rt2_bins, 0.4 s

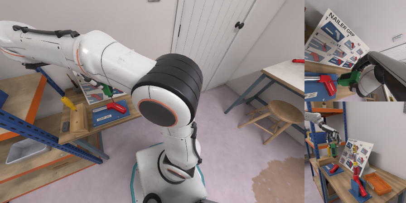R 492 256 247, -14 -32 -94, 90 -44 2, 36, tips 20 38 176, 33 95 178, 8 96 178, -14 60 79, -31 59 72. Base. Camera 13 135 615, 59 -18 -78, -29 -96 0

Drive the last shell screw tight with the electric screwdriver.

0 128 128 128 128 128 128 217 128 128 128 128 128 128 128 128 128 128 128 128 128 128 128 128 128 128
